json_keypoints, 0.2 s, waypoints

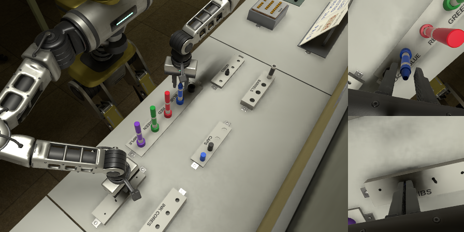R 369 -348 35, 0 0 -100, -1 -100 0, 3. L 295 58 117, 0 0 -100, -90 -45 0, 31. Base. Camera 667 -479 906, -33 43 -84, 80 60 0
{"right": {"points": [370.0, -348.1, 154.7, 369.6, -336.7, 34.7, 369.4, -359.4, 34.7]}, "left": {"points": [294.5, 57.5, 237.0, 271.6, 46.1, 116.9, 317.6, 69.0, 117.0]}, "base": [0.0, 0.0, 0.000]}

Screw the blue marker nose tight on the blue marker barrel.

{"right": {"points": [370.3, -346.7, 178.5, 369.9, -336.7, 58.5, 369.7, -356.7, 58.5]}, "left": {"points": [295.6, 59.2, 270.2, 272.7, 47.7, 150.2, 318.6, 70.7, 150.3]}}
